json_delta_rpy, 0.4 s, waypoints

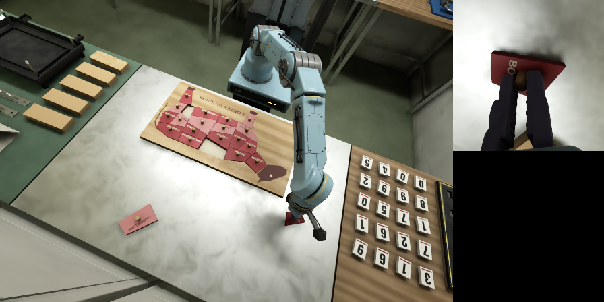R 718 332 29, 15 21 -97, 80 -60 0, 10. Base. Camera 960 121 697, -48 -10 -87, -38 92 10

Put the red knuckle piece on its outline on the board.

{"arm": {"position": {"x": -3.3, "y": -8.2, "z": 40.9}, "rotation": {"roll": 0.0, "pitch": 0.0, "yaw": 1.2}, "grip": 0.00}, "base": {"forward": 0.0, "left": -0.2, "turn_left": 0.0}}
